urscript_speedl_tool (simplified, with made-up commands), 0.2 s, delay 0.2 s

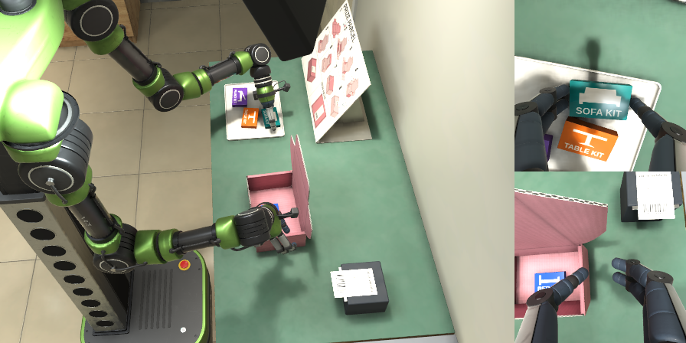R 41 1297 729, 44 90 6, 14 0 -99, 33, tips 0 -26 146, 12 25 146, -12 25 147. L 3 1412 1281, 14 99 3, 16 1 -99, 87, tips 0 51 145, 12 -51 147, -12 -54 146. Base. Camera 1434, -3 80 59, 100 3 0

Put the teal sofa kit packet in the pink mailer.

right: speedl(in_tool([0.000, 0.000, 0.000, 0.00, 0.00, 0.00]), a=5)
right: rq_move(187)
right: set_thumb([0.000, 0.000, 0.000])
right: set_index([0.000, 0.000, 0.000])
right: set_middle([0.000, 0.000, 0.000])
left: speedl(in_tool([0.005, -0.002, -0.025, 0.00, 0.00, 0.00]), a=5)
left: rq_move(122)
left: set_thumb([0.000, -0.021, -0.004])
left: set_index([0.000, 0.026, -0.006])
left: set_middle([0.000, 0.017, -0.002])
set_base([0.000, 0.000, 0.00])
